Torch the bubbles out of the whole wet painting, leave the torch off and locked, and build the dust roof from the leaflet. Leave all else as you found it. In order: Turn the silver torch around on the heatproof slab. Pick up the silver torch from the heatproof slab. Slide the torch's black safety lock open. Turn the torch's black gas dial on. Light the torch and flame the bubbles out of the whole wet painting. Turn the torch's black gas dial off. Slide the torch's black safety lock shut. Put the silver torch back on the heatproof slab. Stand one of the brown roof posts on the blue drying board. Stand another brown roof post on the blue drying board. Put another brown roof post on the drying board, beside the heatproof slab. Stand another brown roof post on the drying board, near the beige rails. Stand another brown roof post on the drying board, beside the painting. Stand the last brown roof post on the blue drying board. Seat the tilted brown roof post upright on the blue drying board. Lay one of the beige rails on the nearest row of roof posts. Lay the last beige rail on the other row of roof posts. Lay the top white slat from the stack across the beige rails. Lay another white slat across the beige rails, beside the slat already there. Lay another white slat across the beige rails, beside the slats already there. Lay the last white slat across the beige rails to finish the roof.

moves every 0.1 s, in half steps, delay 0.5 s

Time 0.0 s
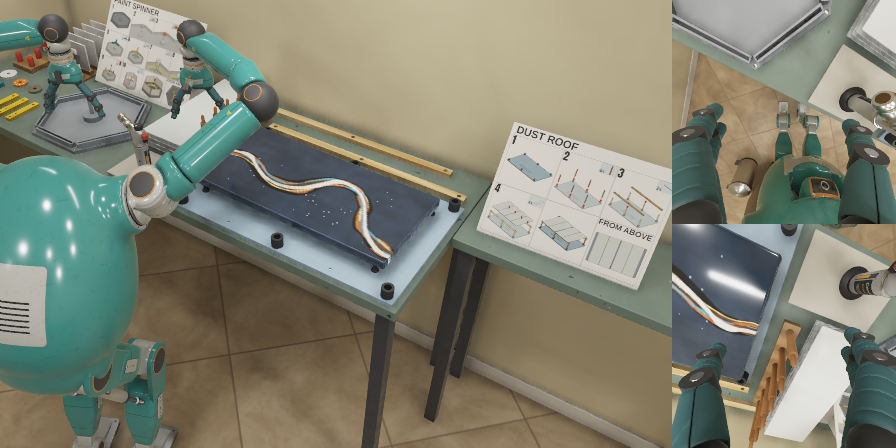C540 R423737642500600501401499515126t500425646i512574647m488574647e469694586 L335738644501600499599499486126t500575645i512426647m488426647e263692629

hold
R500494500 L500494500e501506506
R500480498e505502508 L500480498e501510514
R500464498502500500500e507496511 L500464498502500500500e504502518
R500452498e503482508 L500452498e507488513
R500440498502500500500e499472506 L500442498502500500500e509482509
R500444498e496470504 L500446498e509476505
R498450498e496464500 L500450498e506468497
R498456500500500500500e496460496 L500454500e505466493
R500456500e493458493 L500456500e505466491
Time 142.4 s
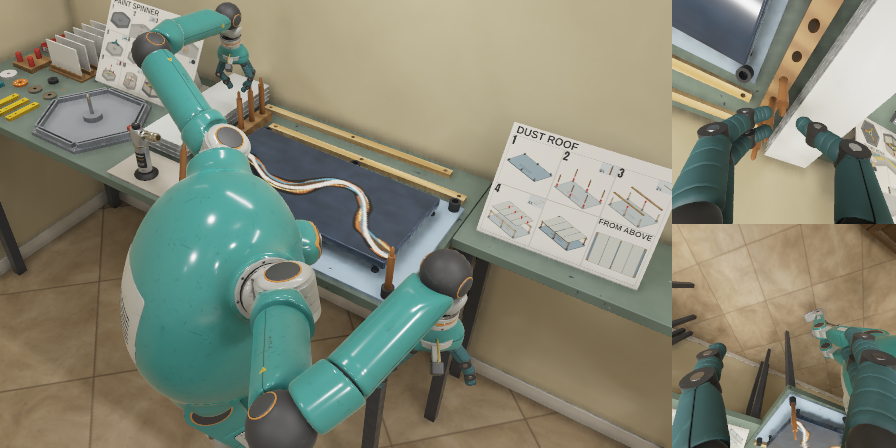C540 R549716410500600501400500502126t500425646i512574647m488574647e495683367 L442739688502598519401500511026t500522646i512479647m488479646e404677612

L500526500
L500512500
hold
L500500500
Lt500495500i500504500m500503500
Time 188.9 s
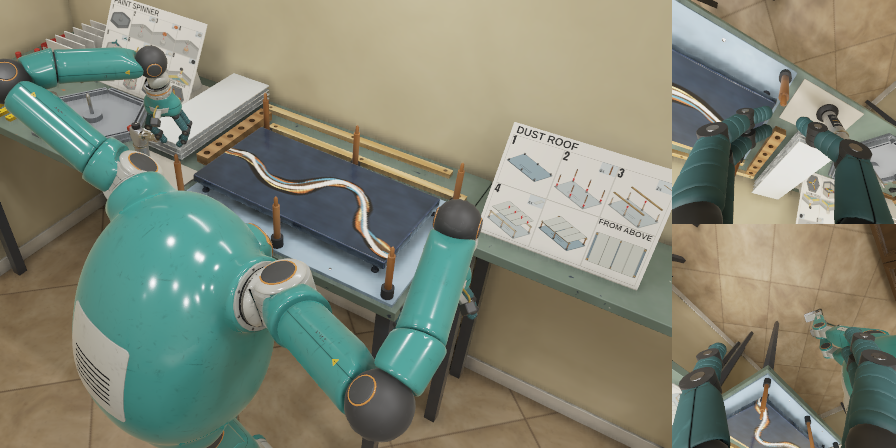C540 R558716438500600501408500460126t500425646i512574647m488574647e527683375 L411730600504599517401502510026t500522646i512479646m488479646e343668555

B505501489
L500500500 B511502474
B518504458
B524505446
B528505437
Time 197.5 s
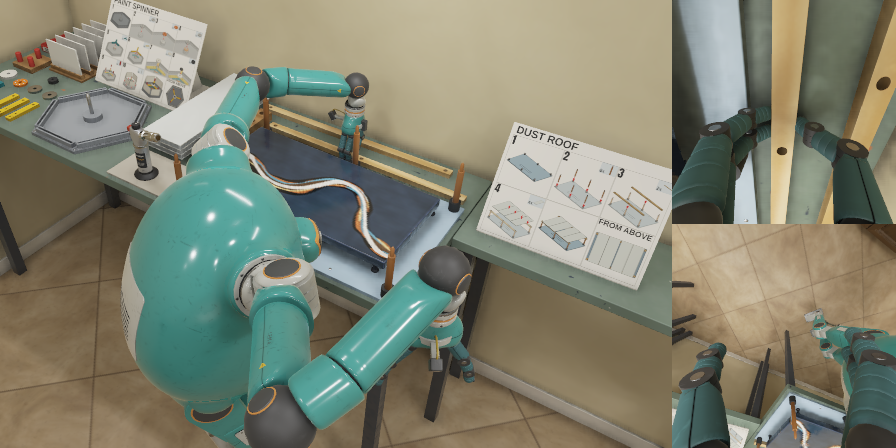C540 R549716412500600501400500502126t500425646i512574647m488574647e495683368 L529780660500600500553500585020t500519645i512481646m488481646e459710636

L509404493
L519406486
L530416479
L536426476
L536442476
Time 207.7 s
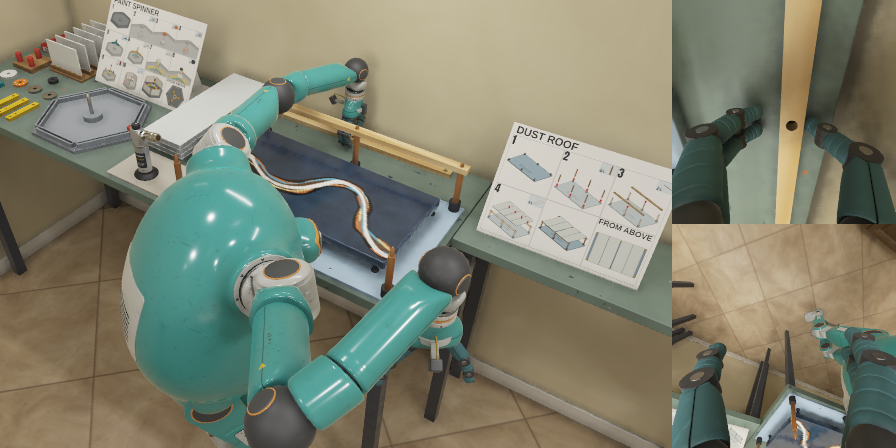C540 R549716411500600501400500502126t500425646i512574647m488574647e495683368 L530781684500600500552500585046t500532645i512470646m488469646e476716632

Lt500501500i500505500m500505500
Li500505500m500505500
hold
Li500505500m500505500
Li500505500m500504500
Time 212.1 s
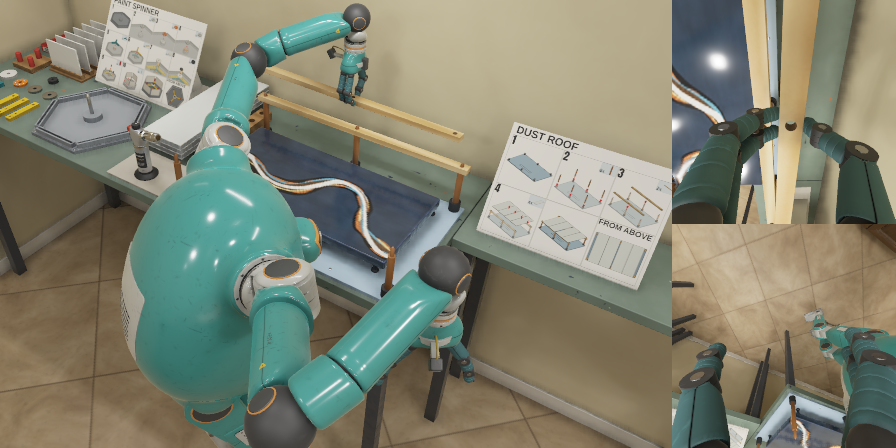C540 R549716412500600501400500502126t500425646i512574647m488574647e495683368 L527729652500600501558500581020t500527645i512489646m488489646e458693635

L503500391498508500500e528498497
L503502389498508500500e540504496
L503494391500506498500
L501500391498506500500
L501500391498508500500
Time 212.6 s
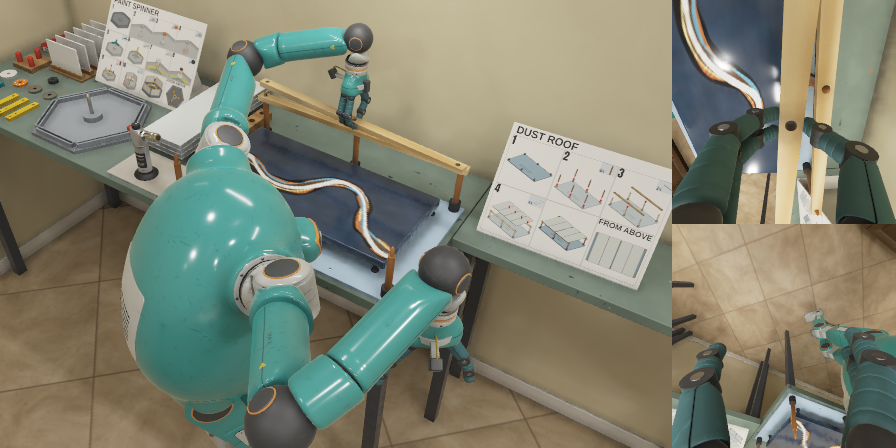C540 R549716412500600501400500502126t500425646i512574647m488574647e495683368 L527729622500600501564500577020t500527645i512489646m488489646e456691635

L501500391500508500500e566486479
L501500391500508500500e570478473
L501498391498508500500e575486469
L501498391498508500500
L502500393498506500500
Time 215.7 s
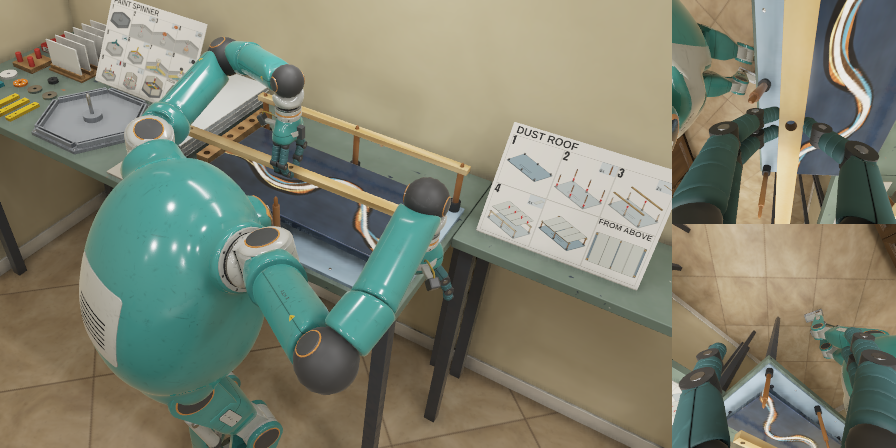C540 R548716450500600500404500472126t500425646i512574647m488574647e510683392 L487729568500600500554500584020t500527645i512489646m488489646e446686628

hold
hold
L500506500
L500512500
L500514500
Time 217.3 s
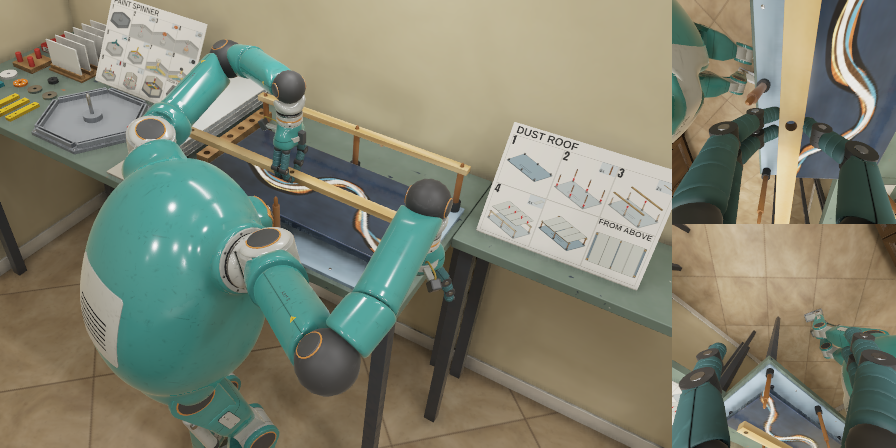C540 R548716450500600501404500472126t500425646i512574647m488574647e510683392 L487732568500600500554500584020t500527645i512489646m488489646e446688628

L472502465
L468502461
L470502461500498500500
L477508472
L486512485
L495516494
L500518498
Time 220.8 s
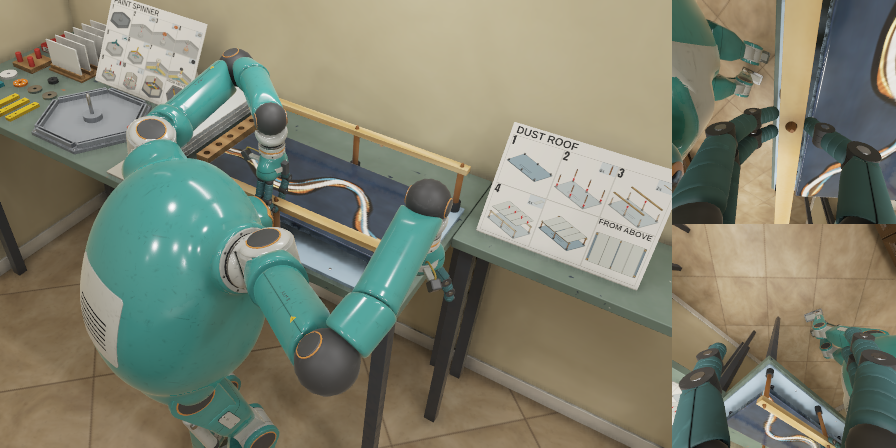C540 R548716450500600501404500472126t500425646i512574647m488574647e510683392 L478746557500600500552500585028t500530645i512486646m488485646e452693626

hold
hold
hold
L500488500
L500472502t500504500i500495500m500495500
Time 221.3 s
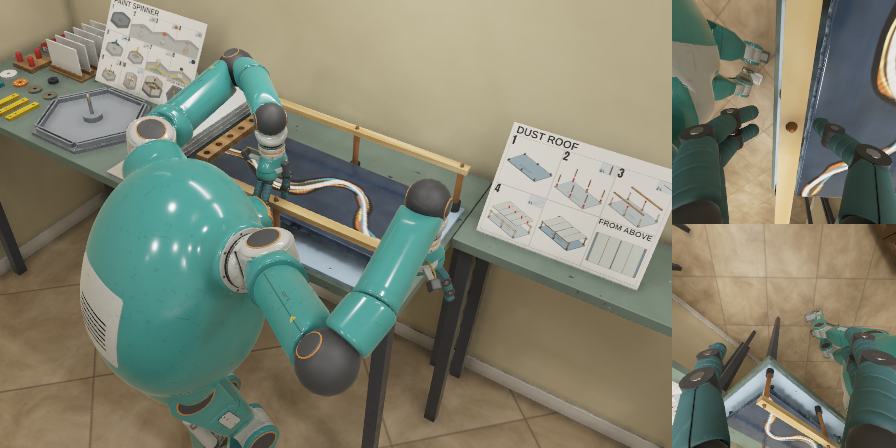C540 R548716450500600501404500472126t500425646i512574647m488574647e510683392 L478746557500600500552500585060t500541645i512464646m488464646e452693626

L495458511500504500500t500512500i500487500m500487500
L490452523500510500500t500520500i500479500m500479500
L481464550500518500500t500525500i500475500m500475500
L471482575500526502500t500524501i500477501m500477501
L463496592500532502500
L459500598502534500500i500490499m500490499
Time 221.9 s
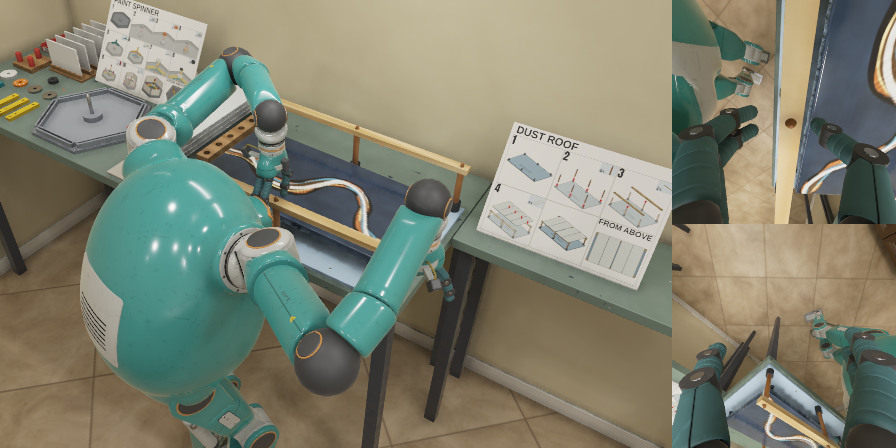C540 R548716450500600501404500472126t500425646i512574647m488574647e510683392 L478743557500600500552500585059t500539645i512463646m488463646e451691626

L458500601502536500500t500505499
L460500600500536502500t500503499
L460502600500536502500
L460502600502536500500
L458500603502538500500e387478475
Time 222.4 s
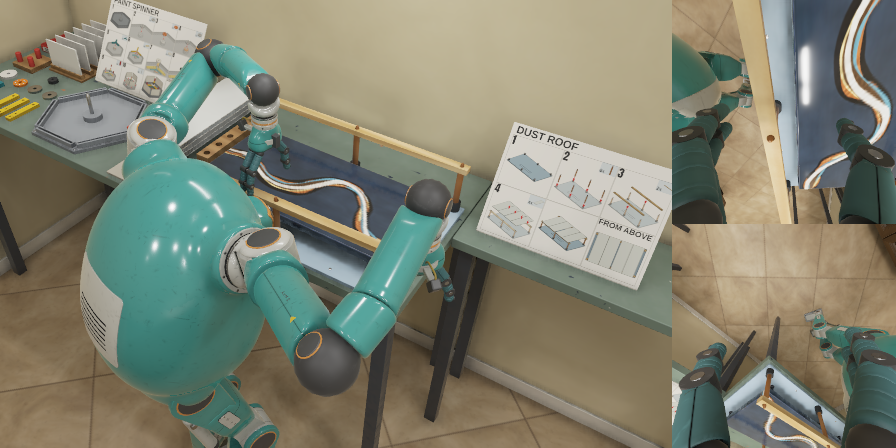C540 R548716450500600501404500472126t500425646i512574647m488574647e510683392 L472735572500600499567500574124t500571647i512430647m488430648e433691634

L458500601502538502500
L460500600500536500500
L460502600500538500500
L460502600502538500500
L460502600502538500500
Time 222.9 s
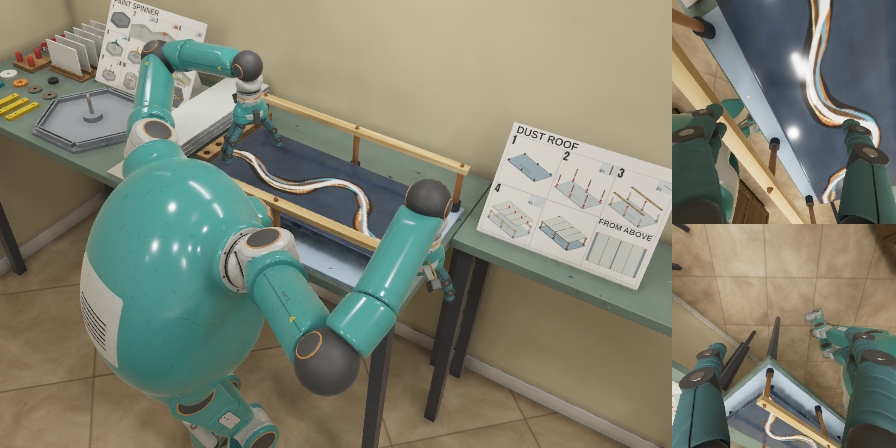C540 R548716450500600501404500472126t500425646i512574647m488574647e510683392 L461736600500600500588500548126t500575646i512426646m488426646e398693637

L460500600500536500500
L460500600500536500500
L460502600502538500500
L460502600502538500500
L461500598502536502500
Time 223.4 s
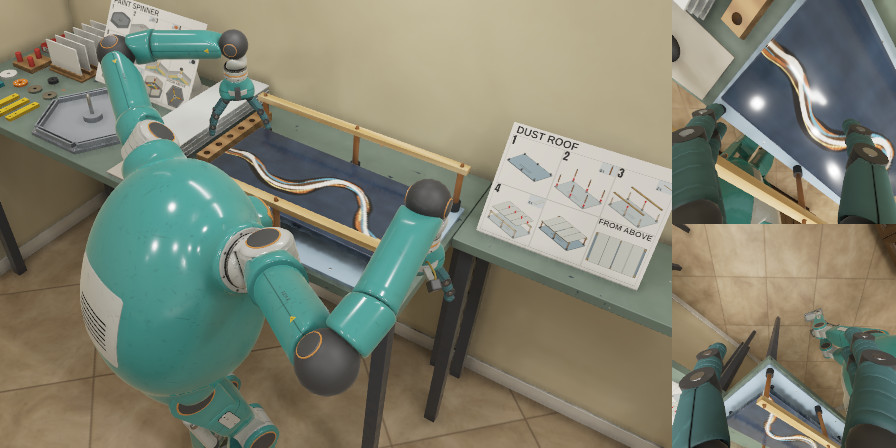C540 R548716450500600501404500472126t500425646i512574647m488574647e510683392 L450736628500600500599500515126t500576646i512426646m488426646e376686628

L462502600502536502500
L460508600500536500500
L459514596500532500500
L459526592502526500500
L459538590502522500500
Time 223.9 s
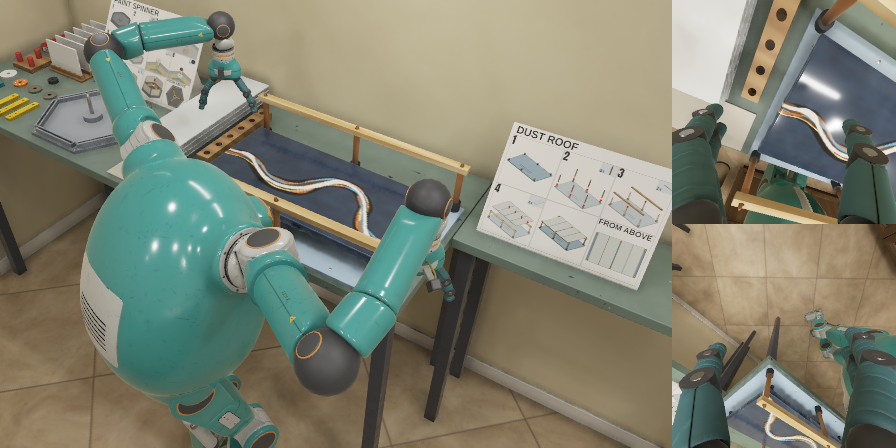C540 R548716450500600501404500472126t500425646i512574647m488574647e510683392 L440736652501600499599499485126t500576646i512426646m488426646e371684624

L460552584502514500500
L463564576502508502500e532534519
L466566566e534534519
L471560557e538536520
L480546540e529528513
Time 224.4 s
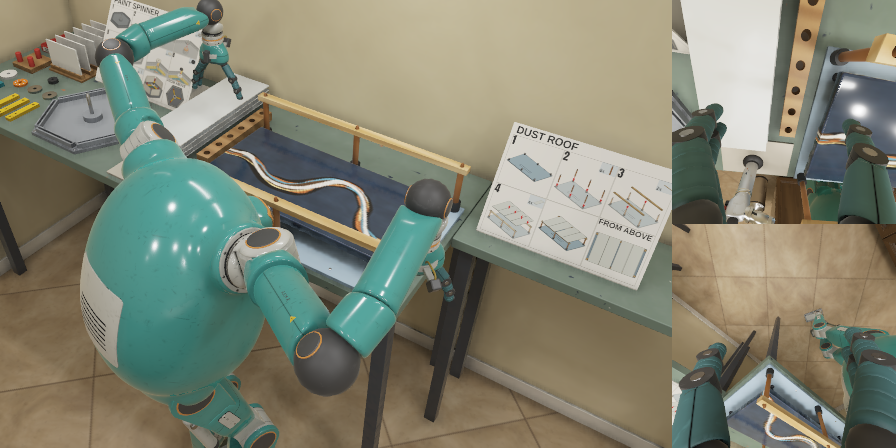C540 R548716450500600501404500472126t500425646i512574647m488574647e510683392 L427739682501600499588499453126t500576646i512426646m488426646e376690629

L488526525
L495512513
L500504504500500500500
hold
hold
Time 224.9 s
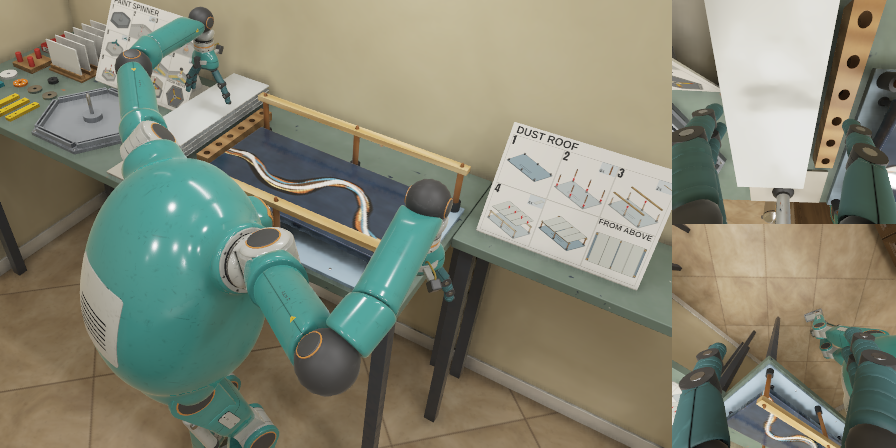C540 R548716450500600501404500472126t500425646i512574647m488574647e510683392 L417755702500600500585500447126t500576646i512426646m488426646e386700635

hold
Lt500504497i500495498m500495498
Lt500513492i500486493m500486493
Lt500521485i500477487m500477487
Lt500522483i500477484m500477484
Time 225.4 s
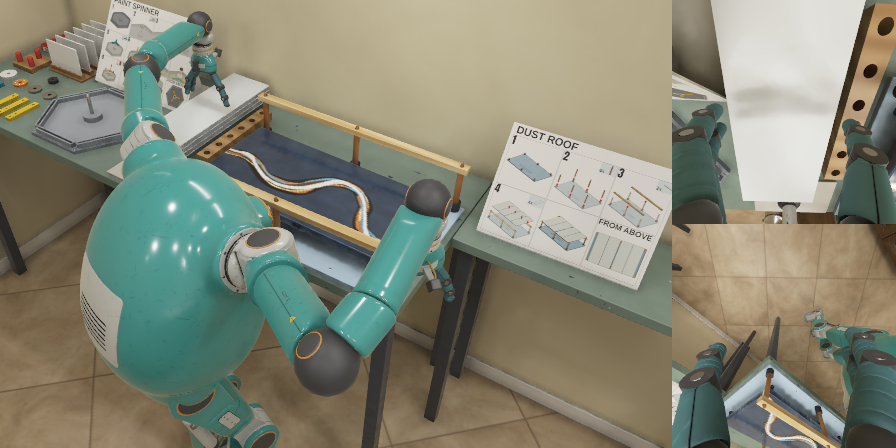C540 R548716450500600501404500472126t500425646i512574647m488574647e510683392 L415758705500600500585500447126t500576646i512426646m488426646e389703636

Li500484488m500484488
hold
Lt500503497
hold
Lt500496504i500504503m500504503
L498508502t500495504i500505503m500505503
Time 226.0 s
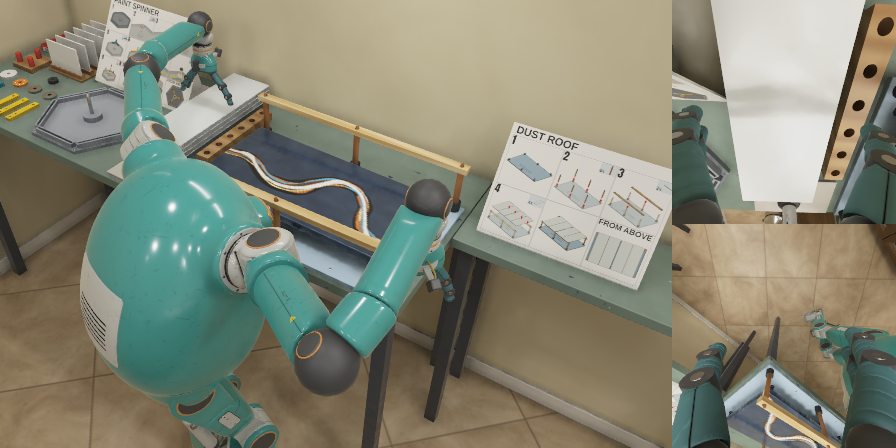C540 R548716450500600501404500472126t500425646i512574647m488574647e510683392 L415758705500600500585500447126t500591636i512409638m488409638e389703636

L498518502t500495504i500505503m500505503
L500526504t500494505i500505502m500505502
L500528504t500496504i500505503m500505503
L500534502t500499501i500501500m500501500
L500536502t500496503i500504503m500504503
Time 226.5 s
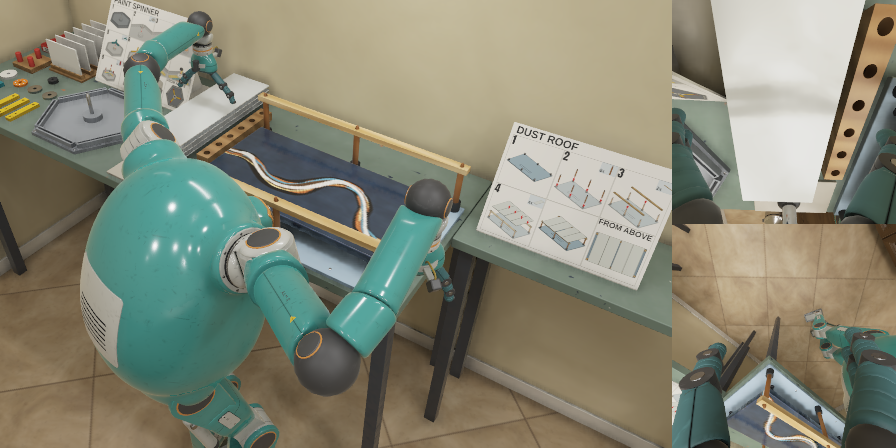C540 R548716450500600501404500472126t500425646i512574647m488574647e510683392 L415758705500600500585500447126t500601626i512399629m488399629e389703636

L500532502t500499501i500502501m500502501
L500526500t500495503i500503502m500503502
L500516500t500491506i500507504m500507504
Lt500501500i500501500m500499500
Li500499499m500498499
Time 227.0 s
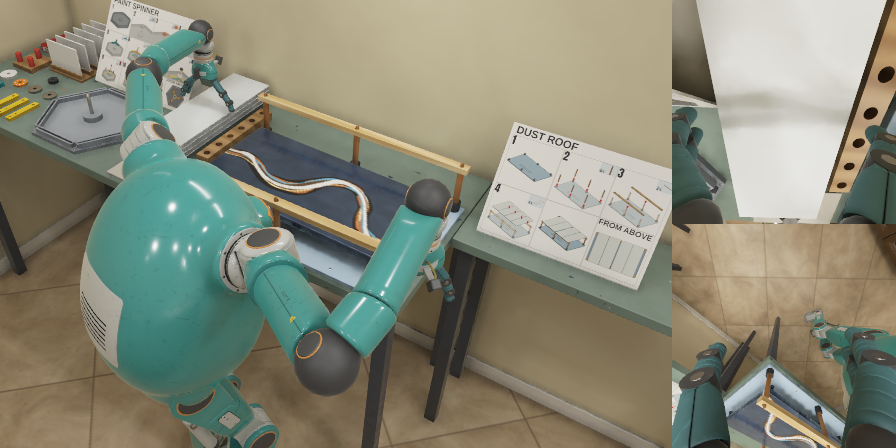C540 R548716450500600501404500472126t500425646i512574647m488574647e510683392 L415766706500600500585500447126t500594633i512406634m488406634e389706636

Lm500497498
Lt500502498i500498499
hold
Lt500492505i500504503m500505504
Lt500494504i500505504
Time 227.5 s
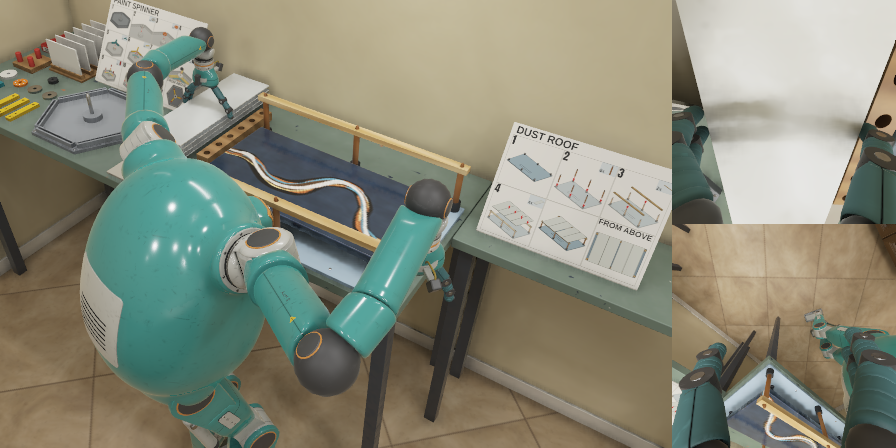C540 R548716450500600501404500472126t500425646i512574647m488574647e510683392 L415771706500600500585500447126t500589637i512411636m488411637e390708636

Li500505504m500506504
Lt500496503i500505504m500506504
Li500506504m500506504
Lt500502499i500507504m500505503
Li500507504m500501500
Lt500496502i500503501m500504502
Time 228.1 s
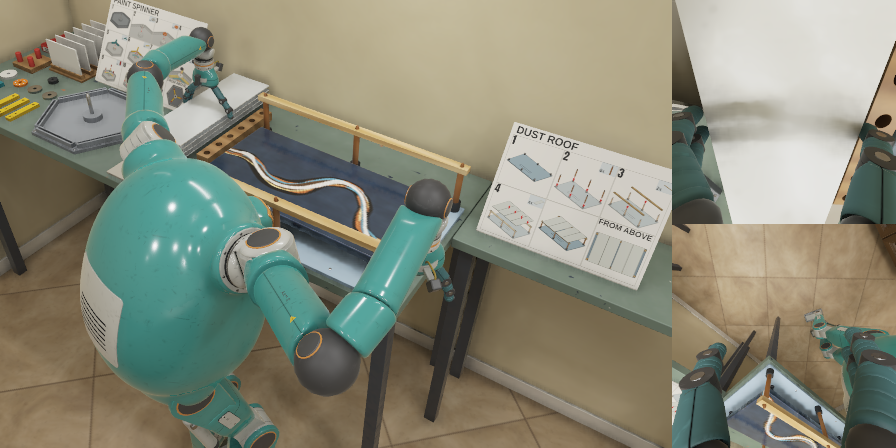C540 R548716450500600501404500472126t500425646i512574647m488574647e510683392 L415771706500600500585500447126t500587638i512411637m488412638e390708636

Lt500486507i500506503m500508504
Lt500478510i500511505m500514506
Lt500478509i500514505m500516506
Li500515506
Lm500516507
hold
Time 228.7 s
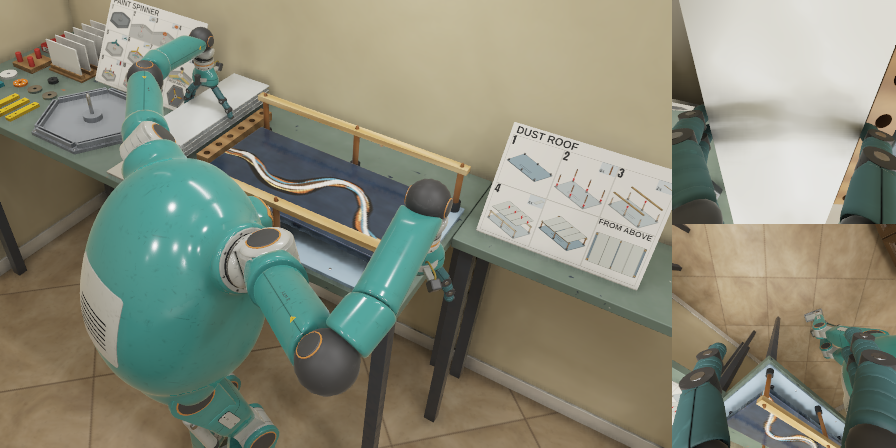C540 R548716450500600501404500472126t500425646i512574647m488574647e510683392 L415771707500600500585500447126t500588638i512417641m488417641e390708636

Li500514506
L498502500
L498496500
L498486500
L500472502
L502460500
L500448500
L500442498
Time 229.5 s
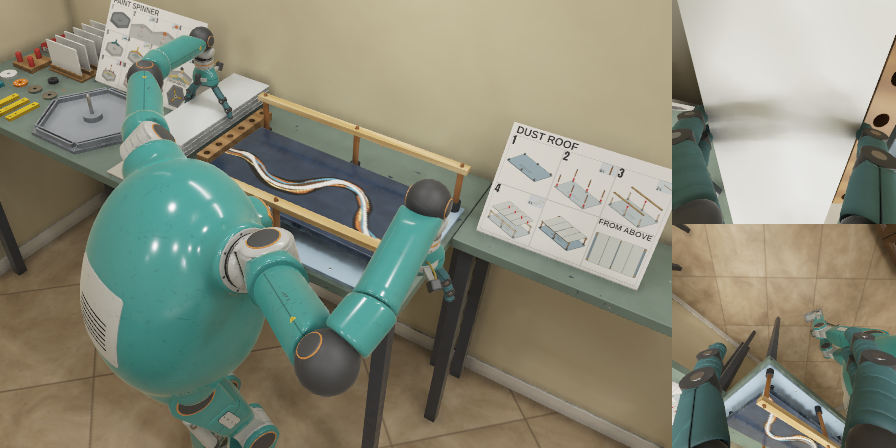C540 R548716450500600501404500472126t500425646i512574647m488574647e510683392 L415770706500600500585500447126t500584640i512417641m488417642e390708636

L505434491
L510432483
L519438466
L529446447
L536448432
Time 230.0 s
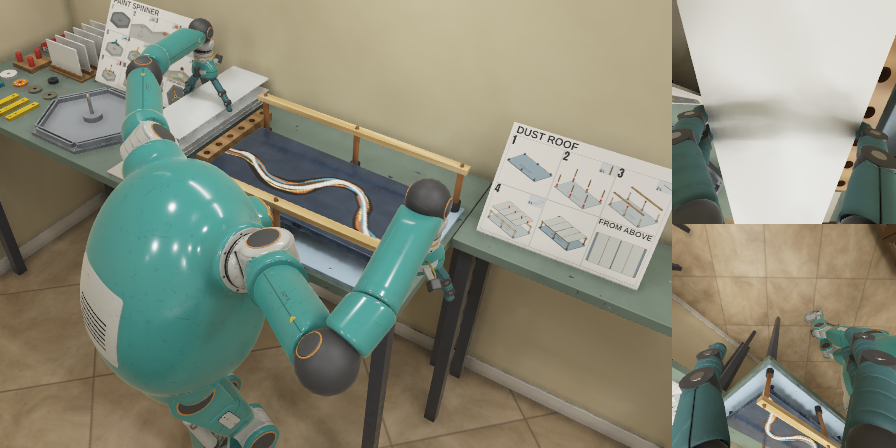C540 R548716450500600501404500472126t500425646i512574647m488574647e510683392 L415762706500600500585500447126t500584640i512417641m488417642e390705636

L543446423
L552452419
L560460420
L569474421
L575486424
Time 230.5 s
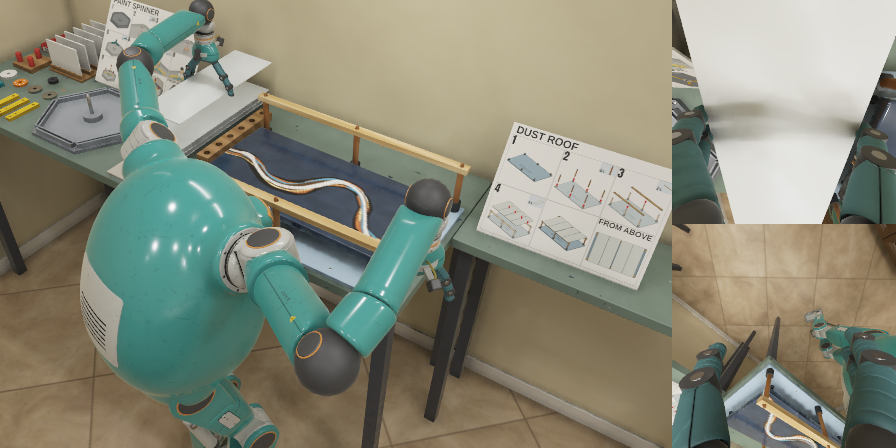C540 R548716450500600501404500472126t500425646i512574647m488574647e510683392 L419746699500600501585500447126t500584640i512417641m488417642e384697634

L581496426
L581498426
L581500428
L581498428e546512518
L581498428
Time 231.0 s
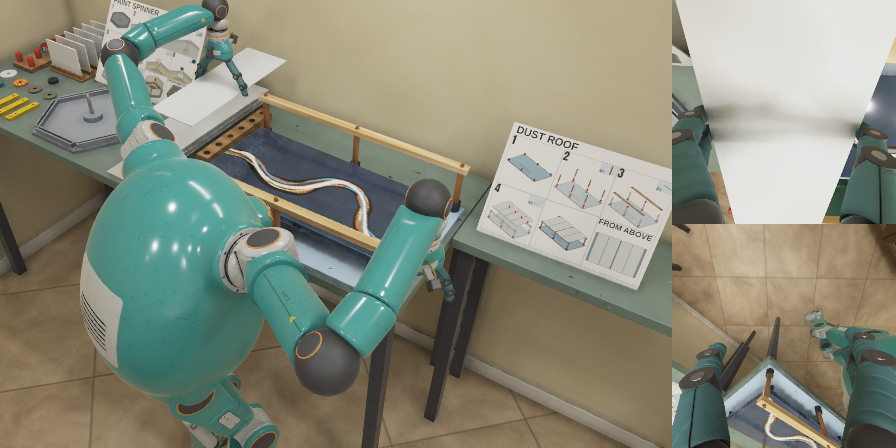C540 R548716450500600501404500472126t500425646i512574647m488574647e510683392 L434734678500600501585500447126t500584640i512417641m488417642e378690630

L581500426500500500500
L583502426
L581500428e569504511
L581500428e575496507
L581498426e577492503
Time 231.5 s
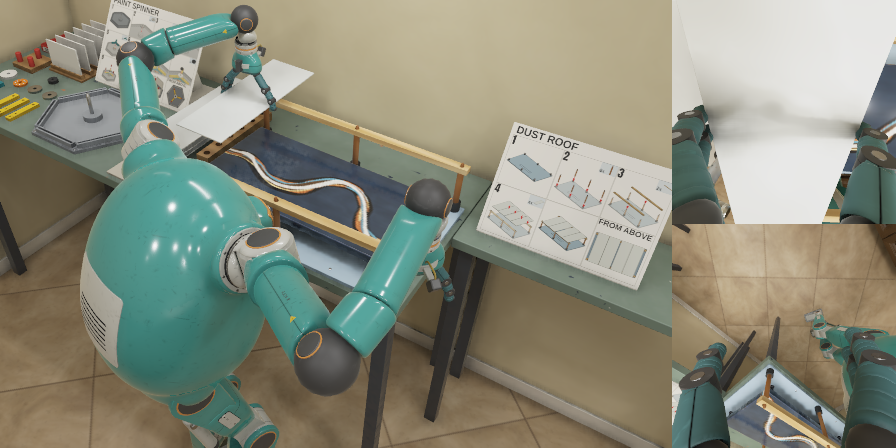C540 R548716450500600501404500472126t500425646i512574647m488574647e510683392 L456734657500600500585500447126t500584640i512417641m488417642e388694634

L581498426e580486496
L581500426e584488492
L581500426500502498500e585482486
L581502428e587486481
L581496428e590492475
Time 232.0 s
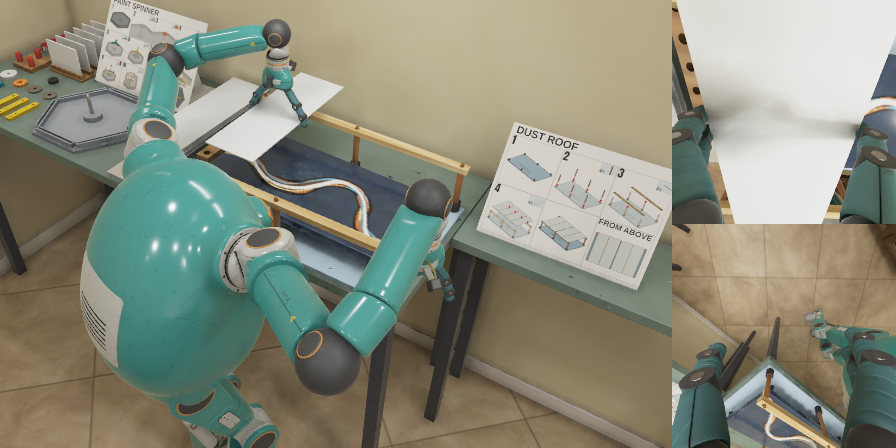C540 R548716450500600500404500472126t500425646i512574647m488574647e510683392 L478734637500600500585500447126t500584640i512417641m488417642e407696638

L581500426500500500500e593498469
L581498426
L579500426
L579500426
L579500426
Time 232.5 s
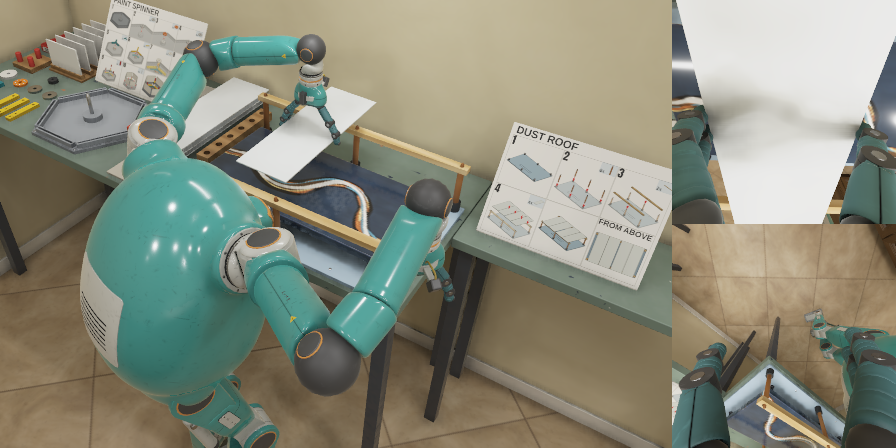C540 R548716450500600501404500472126t500425646i512574647m488574647e510683392 L501734617500600500585500447126t500584640i512417641m488417642e430692635

L581500426
L581500428
L579500428
L574500432
L566500439
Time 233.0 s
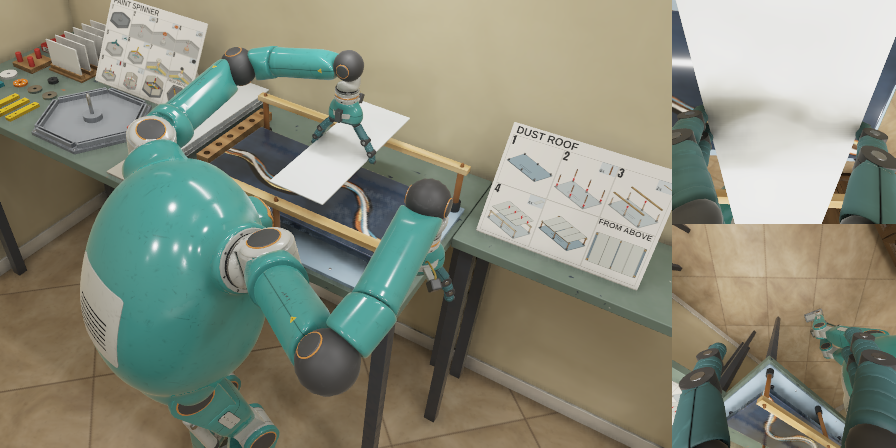C540 R548716450500600501404500472126t500425646i512574647m488574647e510683392 L523734597500600500585500447126t500584640i512417641m488417642e455692624

L555500448
L540502462i500514506m500518507
L528506475
L515512488
L506512495
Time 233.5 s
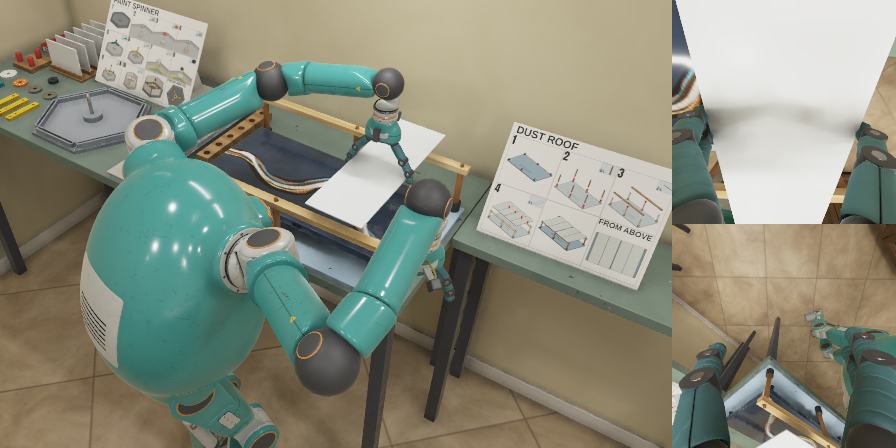C540 R548716450500600500404500472126t500425646i512574647m488574647e510683392 L542735579499600500585500447126t500584640i512417641m488417642e476690603

hold
L500502500
hold
hold
hold
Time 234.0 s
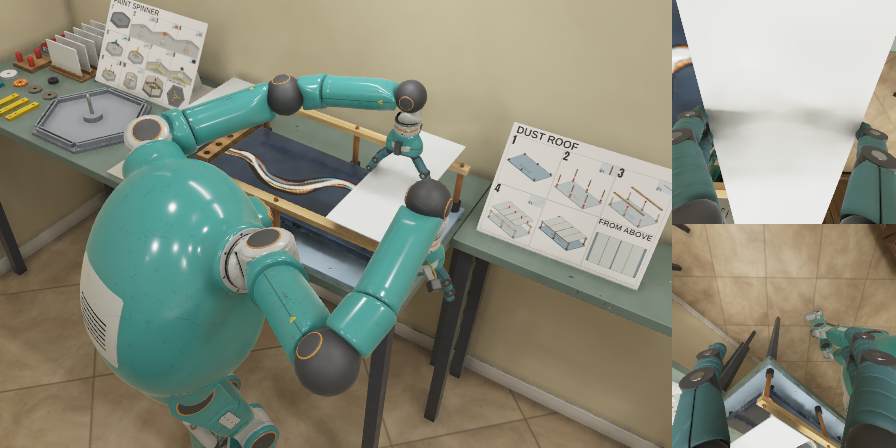C540 R548716450500600501404500472126t500425646i512574647m488574647e510683392 L555736568500600500585500447126t500584640i512417641m488417642e484691589

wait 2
L500504502
L500512502498498500500
L500522504496498500500
L501528506
L500526504
L500522500
L502516498
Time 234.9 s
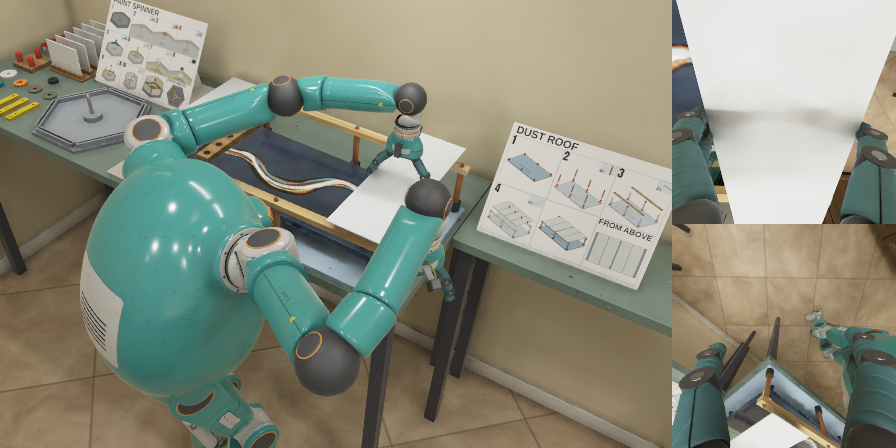C540 R548716450500600501404500472126t500425646i512574647m488574647e510683392 L555738568500600500585500447126t500584640i512417641m488417642e484691589

L504510498
hold
hold
L500500500
hold
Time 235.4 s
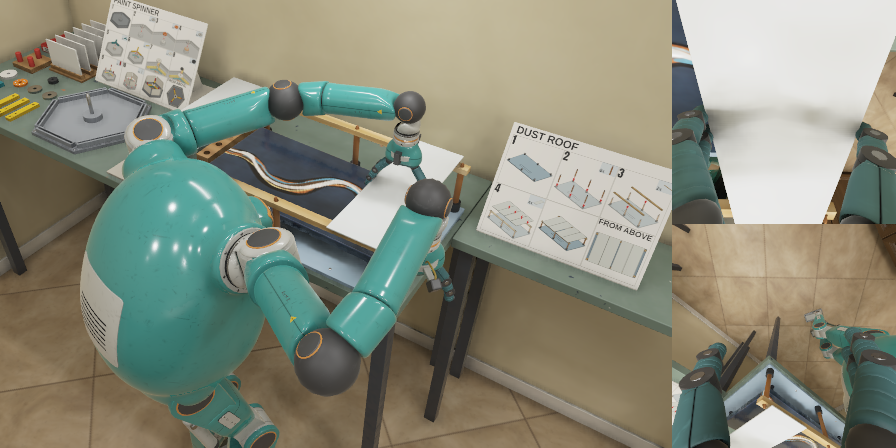C540 R548716450500600501404500472126t500425646i512574647m488574647e510683392 L555744569500600498585499447126t500584640i512417641m488417642e484695591

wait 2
Lt500490505i500507503m500509504
Lt500501500i500500501m500500501
Lt500501499i500498499m500498499
Lt500502498i500497498m500498498
Lt500503497i500497497m500497497
Lt500507495i500494495m500492493
Lt500505497m500493495
Lt500503498i500496497m500496497
Lt500501499
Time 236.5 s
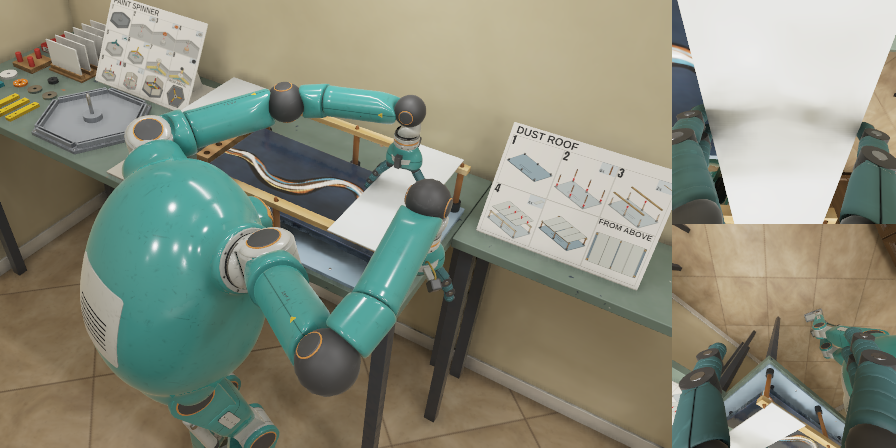C540 R548716450500600501404500472126t500425646i512574647m488574647e510683392 L555746568500600498585499447126t500586639i512415641m488415641e484696590

hold
hold
hold
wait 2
L500488500
L498472500
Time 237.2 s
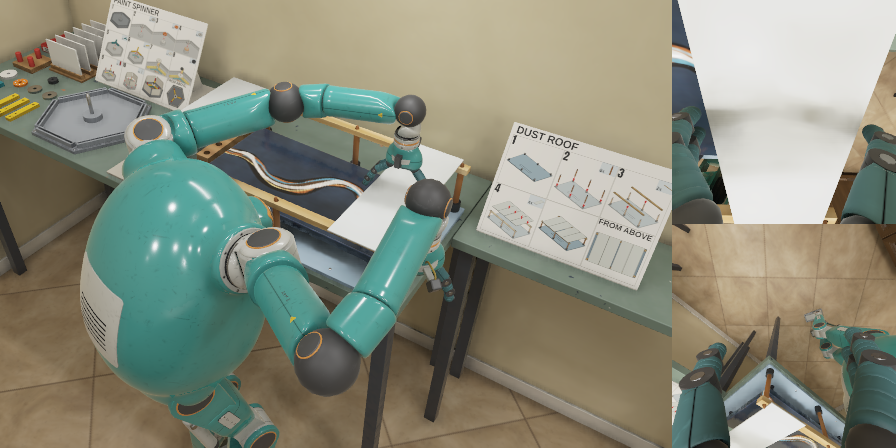C540 R548716450500600501404500472126t500425646i512574647m488574647e510683392 L555746568500600498585499447126t500592634i512409635m488409635e484696590

L491456507
L480450518
L461462536
L441482554
L428496567
L423498572
L419500574
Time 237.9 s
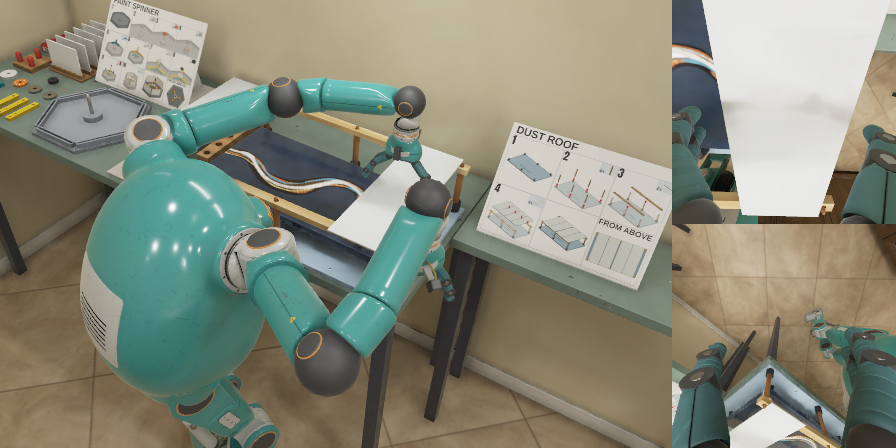C540 R548716450500600501404500472126t500425646i512574647m488574647e510683392 L554739569500600498585499447126t500592634i512409635m488409635e484693591

L417500574
L419502574
L421500574
L419500574
L419500574
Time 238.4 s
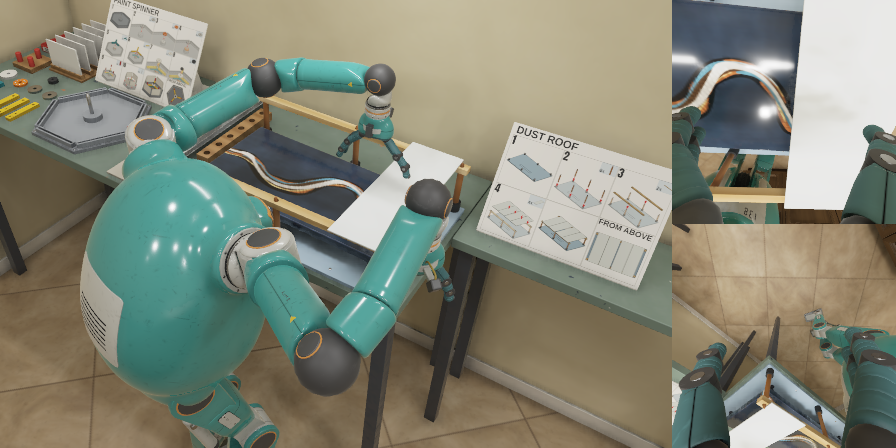C540 R548716450500600501404500472126t500425646i512574647m488574647e510683392 L537735585501600498585498447126t500592634i512409635m488409635e470691611

L419502574
L419502574
L419500574
L419500574
L421500574
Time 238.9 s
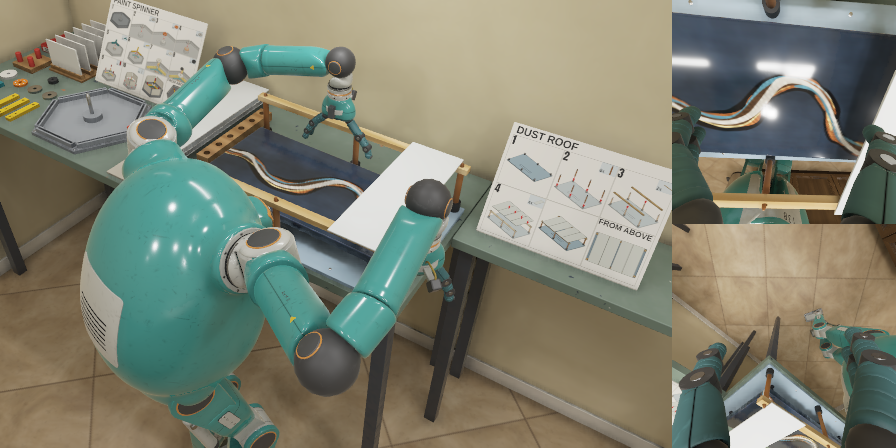C540 R548716450500600501404500472126t500425646i512574647m488574647e510683392 L514735606500600498585499447126t500592634i512409635m488409635e448693629

L421500572502500500500
L419500574
L419500574e421486494
L419502574500500502500
L419502572
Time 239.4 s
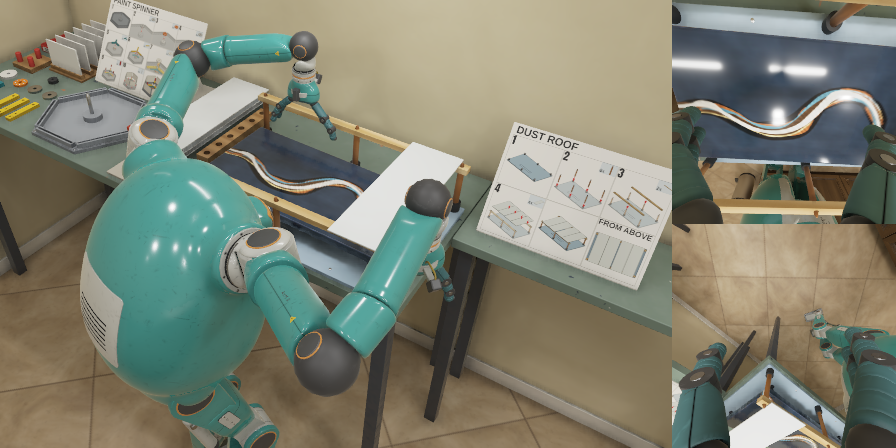C540 R548716450500600501404500472126t500425646i512574647m488574647e510683392 L492736626500600498585499447126t500592634i512409635m488409635e422693637

L419500572
L419500572
L421500574
L421500574
L421500572
